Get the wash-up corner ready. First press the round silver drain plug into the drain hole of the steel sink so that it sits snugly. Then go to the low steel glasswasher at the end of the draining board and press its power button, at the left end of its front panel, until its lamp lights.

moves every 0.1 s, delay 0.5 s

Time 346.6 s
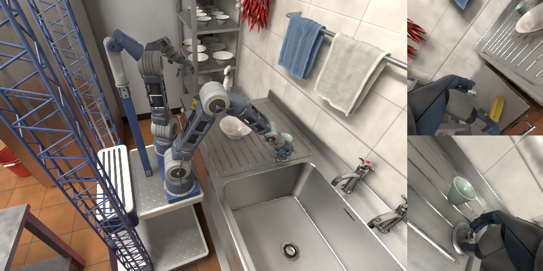C543 R598700434505600501598495520033t513517604i520563605m505562606r492534556e508604415 L469650555500600500406500466081t513510603i518411604m503411605r489410602e442594469

Rt502519493i499493497m500492495
Rt502519493i499492497r500500497
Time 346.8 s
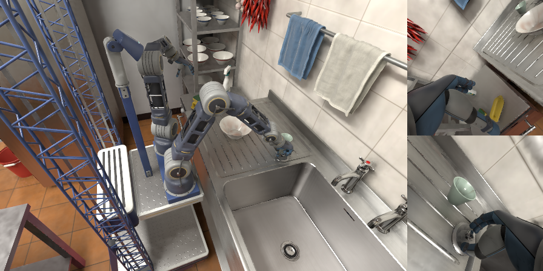C543 R598700434505600501598495520028t513519604i520560605m505559605r492534556e508604414 L469650555500600500406500466081t513510603i518411604m503411605r489410602e442594469

Rt502518493i499491497m499491497
Rt502519492i498490496m499490496r500500498
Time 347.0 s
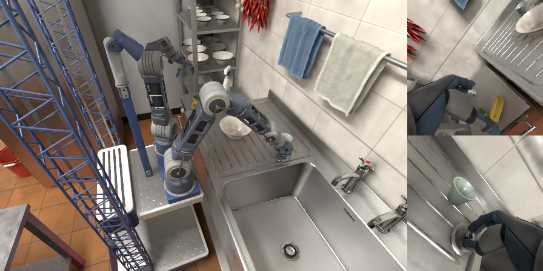C543 R598700434505600501598495520016t513525605i520553605m505552606r492534556e508604415 L469650555500600500406500466081t513510603i518411604m503411605r489410602e442594469

Rt502521492i498488496m499489496r500500498
Rm500489496r500500498
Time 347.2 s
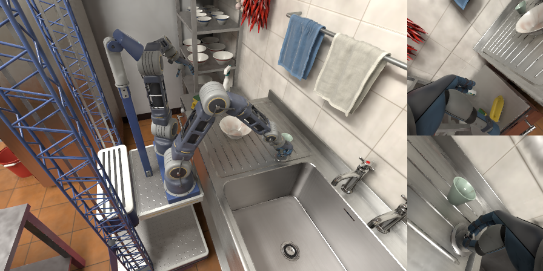C543 R598700434505600501598495520015t513526604i520554605m505554604r492534555e508604415 L469650555500600500406500466081t513510603i518411604m503411605r489410602e442594469

R499498499r500500498
R499490497500501499500
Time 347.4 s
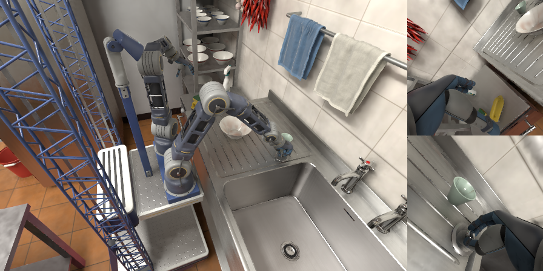C543 R598700434505600501598495520013t513528603i520553605m505553604r492534553e508604415 L469650555500600500406500466081t513510603i518411604m503411605r489410602e442594469

R499480493500502499500t501521491r500500498
R500472485500504500500
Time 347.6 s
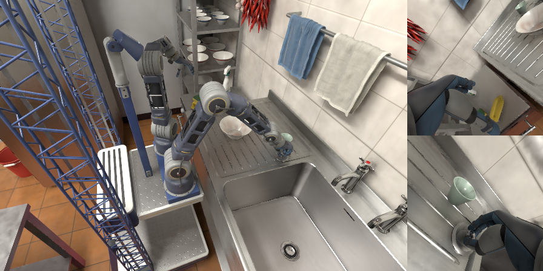C543 R598700434505600501598495520012t513528603i520554605m504552604r492534552e508604415 L469650555500600500406500466081t513510603i518411604m503411605r489410602e442594469

R500470474500505500500
R500479462500506500500r500501498
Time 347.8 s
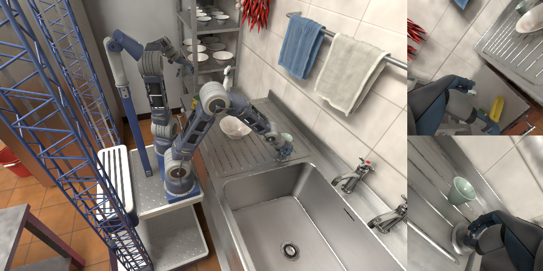C543 R598700434505600501598495520012t513528604i520553605m504552604r492534551e508604415 L469650555500600500406500466081t513510603i518411604m503411605r489410602e442594469

R500491452500507500500
R500497449500507500500
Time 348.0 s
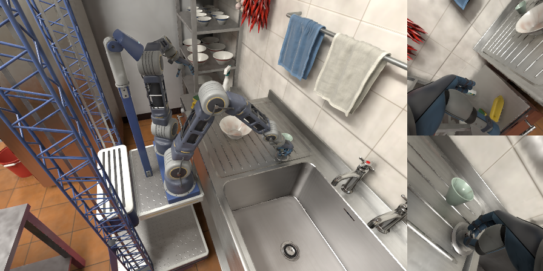C543 R598697433505600501598494519012t513528604i520553605m505552605r492534550e507603415 L469650555500600500406500466081t513510603i518411604m503411605r489410602e442594469

R499499448500506500500
R500501449500506500500r500501500
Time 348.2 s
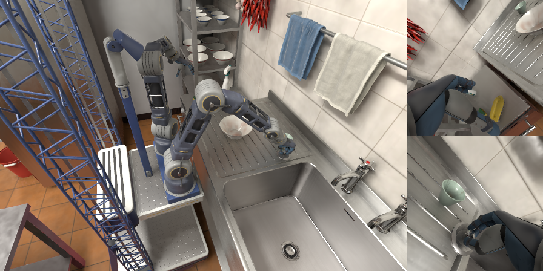C543 R598691429505600501599495516012t513528604i520553605m505552605r492534549e503602415 L469650555500600500406500466081t513510603i518411604m503411605r489410602e442594469

R500505449500506500500
R501511450500506500500
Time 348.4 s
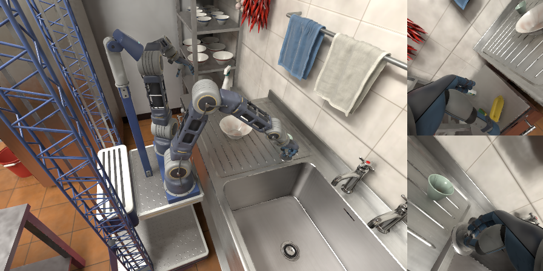C543 R598687420505600501599494511012t513528603i520553605m505552605r492534548e500600412 L469650555500600500406500466081t513510603i518411604m503411605r489410602e442594469

R501516452500507500500
R501523456500507500500
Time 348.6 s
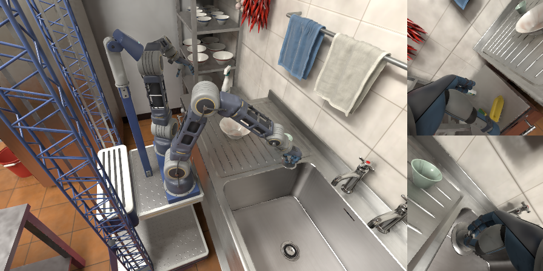C543 R598687409505600500600495506012t513528603i520553605m505552605r492535547e500600408 L469650555500600500406500466081t513510603i518411604m503411605r489410602e442594469

R502528459499506500500
R502533462499506500500
